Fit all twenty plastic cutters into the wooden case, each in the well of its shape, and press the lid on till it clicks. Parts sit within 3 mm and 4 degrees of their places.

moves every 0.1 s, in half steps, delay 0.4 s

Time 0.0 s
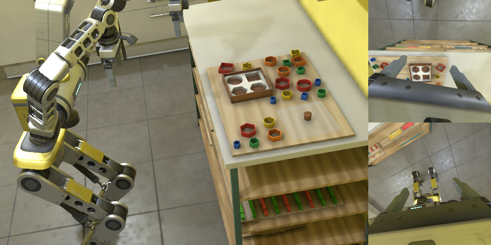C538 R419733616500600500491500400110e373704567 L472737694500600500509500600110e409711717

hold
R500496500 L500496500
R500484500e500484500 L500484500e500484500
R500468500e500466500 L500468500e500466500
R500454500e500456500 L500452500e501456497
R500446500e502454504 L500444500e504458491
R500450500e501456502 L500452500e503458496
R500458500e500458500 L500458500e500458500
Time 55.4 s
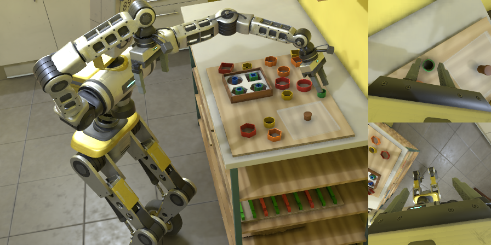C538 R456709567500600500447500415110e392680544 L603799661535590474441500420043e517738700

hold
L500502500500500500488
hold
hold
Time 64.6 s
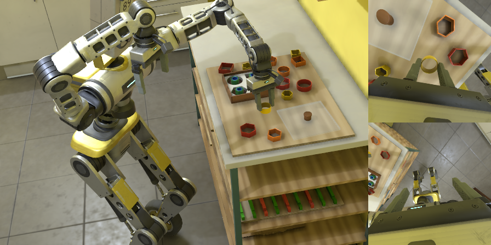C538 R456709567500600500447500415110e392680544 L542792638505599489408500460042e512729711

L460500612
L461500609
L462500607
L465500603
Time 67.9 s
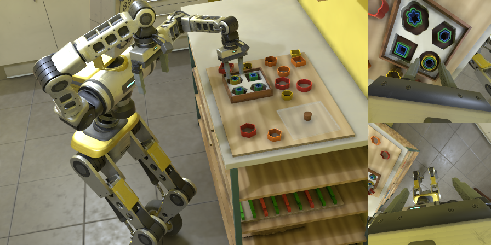C538 R456709567500600500447500415110e392680544 L523795692505599487408500460048e468758747

L612500428502500499500
L612500428502502499500e600428414
L606500431e587438407
L599500439e570454409
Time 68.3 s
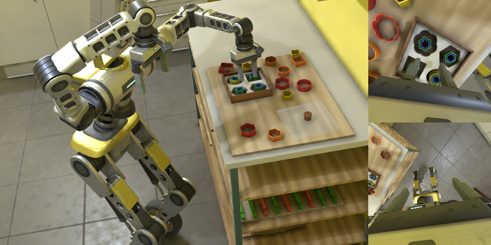C538 R456709567500600500447500415110e392680544 L540795681505599488408500460048e487746740

L575510453
L549514469
L524510486
L509504495500500500500
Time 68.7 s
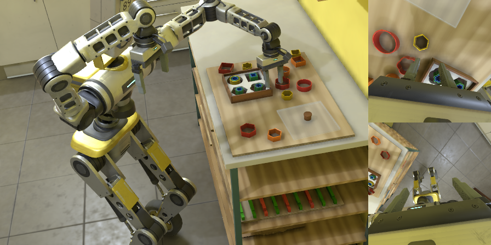C538 R456709567500600500447500415110e392680544 L563795667504599489408500461048e506733721

hold
hold
L500512500
L501522502
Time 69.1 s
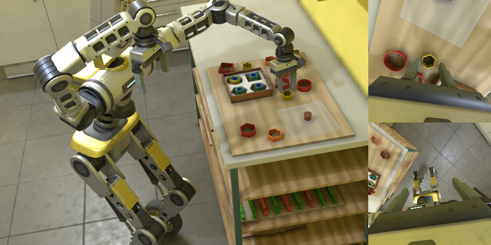C538 R456709567500600500447500415110e392680544 L569797663504599489408500461048e511732713

L501526502
L500524500
L500518500
L500512500
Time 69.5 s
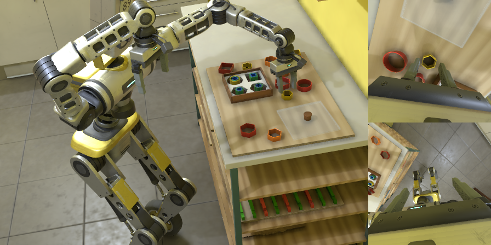C538 R456709567500600500447500415110e392680544 L569800663505599489408500461048e511732713

L500506500
hold
hold
L500500500500500500487
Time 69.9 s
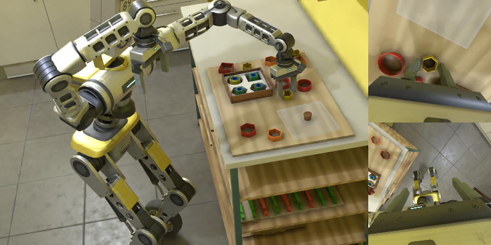C538 R456709567500600500447500415110e392680544 L570804663505599489408500461048e512734713

hold
hold
hold
L500496500
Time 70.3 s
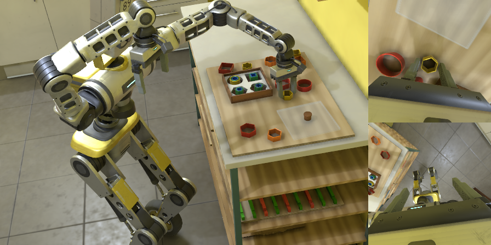C538 R456709567500600500447500415110e392680544 L569804663505599489408500461037e512734713

L500474500
L500452500
L494444501
L486450503500498500500
L464470509500492500500
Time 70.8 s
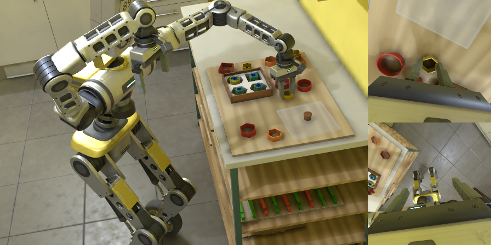C538 R456709567500600500447500415110e392680544 L570800663505599489408500461038e511733713

L441490516500488500500
L416500524500486500500
L401500525500484500500
L395500526500482500500
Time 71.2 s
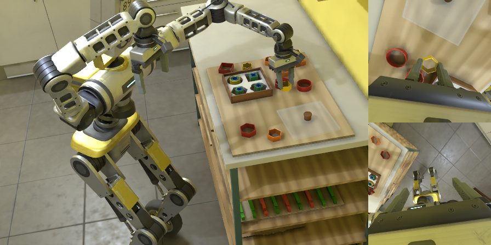C538 R456709567500600500447500415110e392680544 L566792663505599489409500459038e509731717

L395502526501482502500
L401502525501482502500
L411502523501484502500
L430508517499488503500
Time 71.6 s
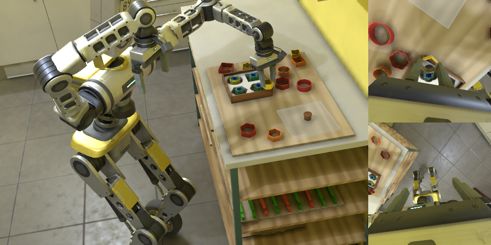C538 R456709567500600500447500415110e392680544 L546792669507599490414501448038e498738731

L453514513499492503500
L476512505
hold
hold
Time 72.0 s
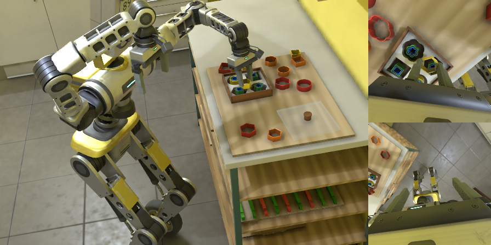C538 R456709567500600500447500415110e392680544 L527793673508599490421500439038e486746740

hold
L503508501499500498500
L503516501e493512504
L500526500
L500530500499500498500
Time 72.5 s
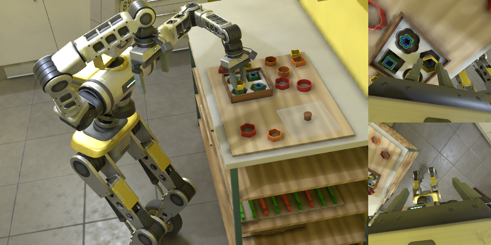C538 R456709567500600500447500415110e392680544 L524794674508599490422500438038e484748741

L500526500
L500518500
L500508500
hold
